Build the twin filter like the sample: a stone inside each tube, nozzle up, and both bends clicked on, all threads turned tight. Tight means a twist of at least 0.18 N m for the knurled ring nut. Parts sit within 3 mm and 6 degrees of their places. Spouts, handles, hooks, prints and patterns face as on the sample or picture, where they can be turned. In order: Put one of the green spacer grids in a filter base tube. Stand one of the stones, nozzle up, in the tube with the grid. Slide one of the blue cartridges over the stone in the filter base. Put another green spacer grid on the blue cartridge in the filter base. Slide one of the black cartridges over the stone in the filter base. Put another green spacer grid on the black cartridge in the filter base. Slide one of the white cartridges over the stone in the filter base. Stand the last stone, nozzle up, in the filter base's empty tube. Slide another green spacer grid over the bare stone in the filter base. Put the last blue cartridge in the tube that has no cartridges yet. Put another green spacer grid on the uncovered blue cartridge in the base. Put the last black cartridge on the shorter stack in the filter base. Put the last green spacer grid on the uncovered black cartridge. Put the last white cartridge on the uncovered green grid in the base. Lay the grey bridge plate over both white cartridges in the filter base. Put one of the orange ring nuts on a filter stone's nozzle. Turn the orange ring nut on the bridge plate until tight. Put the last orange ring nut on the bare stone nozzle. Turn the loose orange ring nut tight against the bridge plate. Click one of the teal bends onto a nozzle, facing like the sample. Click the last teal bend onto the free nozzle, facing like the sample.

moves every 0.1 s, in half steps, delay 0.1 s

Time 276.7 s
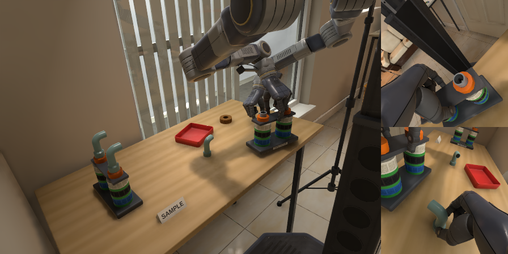C527 R565624496519593469415500448008t516529625i515561626m507545563r490542557l479541551e639540504 L568598454500600500455500589027t515482625i515426625m506455562r490457556l478458551e502540431

L488492501500478500500e479504484
L488492501500480500500e480504485
L490494498500482500500e483504484
L495496498500488500500e490502489
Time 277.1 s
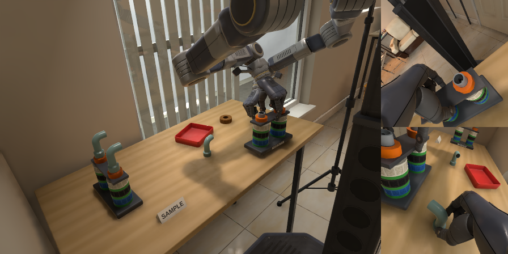C527 R565624496519593469415500448008t516529625i515561625m507545563r490543557l479541551e639540504 L565599455500600500442500581027t515482625i515426625m506455562r490457556l478458551e498541427

L496498498502494501500
L499498497
L499498497
L499498497
